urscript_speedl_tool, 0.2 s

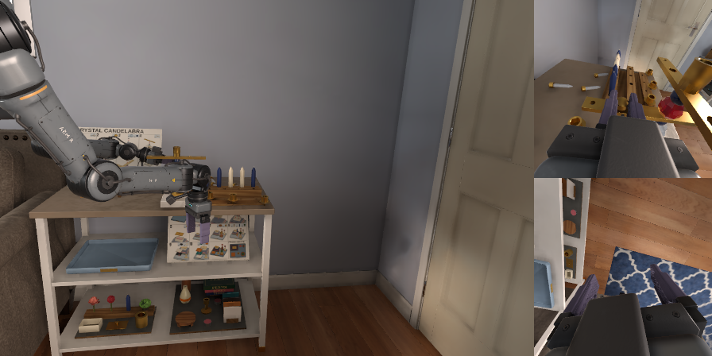R -214 486 1112, 0 100 0, 59 0 -81, 94. L -387 331 1538, 96 22 16, 17 0 -99, 21. Base. Camera 1225, 1 24 97, 100 -5 0

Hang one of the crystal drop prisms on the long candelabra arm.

speedl(in_tool([0.000, 0.000, 0.000, 0.00, 0.00, 0.00]), a=5) # right
rq_move(0) # right
speedl(in_tool([-0.020, 0.002, 0.005, 0.00, 0.00, 0.00]), a=5) # left
rq_move(224) # left
set_base([0.000, 0.000, 0.00])
